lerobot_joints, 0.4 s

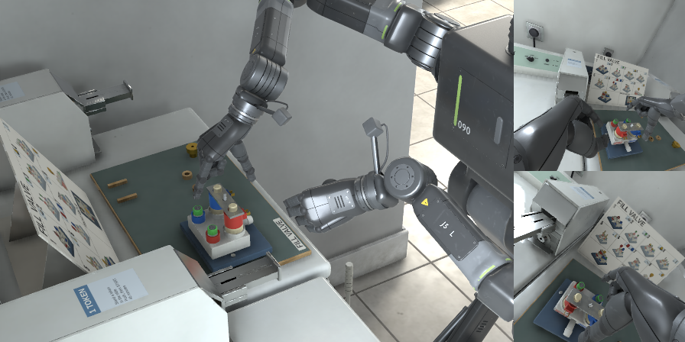R joints 118 53 -121 114 67 -57 70, 493 -221 153, 0 3 -100, 100 1 0, 70, tips 17 -11 123, 15 105 124, 6 44 74, -10 41 66, -21 39 59. L joints 68 37 -69 127 36 -60 116, 430 -42 214, 7 -81 -58, -100 -8 0, 6, tips 15 -31 124, 15 -63 126, 6 -43 74, -10 -40 66, -21 -39 59. Torso joints 374. Base. Camera 1008 991 1141, -35 -73 -59, -89 46 -3
{"right_j1.pos": 117.7, "right_j2.pos": 52.7, "right_j3.pos": -120.8, "right_j4.pos": 114.0, "right_j5.pos": 66.9, "right_j6.pos": -56.8, "right_j7.pos": 69.8, "right_grip.pos": 73, "right_thumb_x.pos": 17.2, "right_thumb_y.pos": -10.7, "right_thumb_z.pos": 123.4, "right_index_x.pos": 15.0, "right_index_y.pos": 104.8, "right_index_z.pos": 123.8, "right_middle_x.pos": 6.4, "right_middle_y.pos": 43.5, "right_middle_z.pos": 74.2, "right_ring_x.pos": -9.8, "right_ring_y.pos": 40.7, "right_ring_z.pos": 66.0, "right_little_x.pos": -21.5, "right_little_y.pos": 38.9, "right_little_z.pos": 59.3, "left_j1.pos": 68.4, "left_j2.pos": 37.2, "left_j3.pos": -69.0, "left_j4.pos": 126.9, "left_j5.pos": 36.3, "left_j6.pos": -59.7, "left_j7.pos": 115.5, "left_grip.pos": 7, "left_thumb_x.pos": 15.1, "left_thumb_y.pos": -31.5, "left_thumb_z.pos": 124.1, "left_index_x.pos": 15.3, "left_index_y.pos": -62.6, "left_index_z.pos": 125.6, "left_middle_x.pos": 5.9, "left_middle_y.pos": -43.3, "left_middle_z.pos": 74.1, "left_ring_x.pos": -10.0, "left_ring_y.pos": -40.0, "left_ring_z.pos": 65.9, "left_little_x.pos": -21.4, "left_little_y.pos": -39.3, "left_little_z.pos": 59.2, "t1.pos": 373.9, "forward.pos": 0.0, "left.pos": 0.0, "turn_left.pos": 0.0}

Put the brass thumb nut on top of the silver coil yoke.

{"right_j1.pos": 118.7, "right_j2.pos": 54.0, "right_j3.pos": -120.4, "right_j4.pos": 113.7, "right_j5.pos": 69.5, "right_j6.pos": -55.9, "right_j7.pos": 64.9, "right_grip.pos": 64, "right_thumb_x.pos": 14.9, "right_thumb_y.pos": -4.3, "right_thumb_z.pos": 124.5, "right_index_x.pos": 15.0, "right_index_y.pos": 92.6, "right_index_z.pos": 125.6, "right_middle_x.pos": 6.4, "right_middle_y.pos": 43.8, "right_middle_z.pos": 74.7, "right_ring_x.pos": -9.8, "right_ring_y.pos": 40.6, "right_ring_z.pos": 65.3, "right_little_x.pos": -21.2, "right_little_y.pos": 38.9, "right_little_z.pos": 59.4, "left_j1.pos": 68.4, "left_j2.pos": 37.2, "left_j3.pos": -69.0, "left_j4.pos": 126.9, "left_j5.pos": 36.3, "left_j6.pos": -59.7, "left_j7.pos": 115.5, "left_grip.pos": 7, "left_thumb_x.pos": 15.6, "left_thumb_y.pos": -31.5, "left_thumb_z.pos": 124.0, "left_index_x.pos": 15.1, "left_index_y.pos": -62.4, "left_index_z.pos": 124.9, "left_middle_x.pos": 6.2, "left_middle_y.pos": -43.4, "left_middle_z.pos": 73.8, "left_ring_x.pos": -10.0, "left_ring_y.pos": -40.0, "left_ring_z.pos": 65.8, "left_little_x.pos": -21.1, "left_little_y.pos": -39.4, "left_little_z.pos": 59.3, "t1.pos": 373.9, "forward.pos": 0.0, "left.pos": 0.0, "turn_left.pos": 0.0}
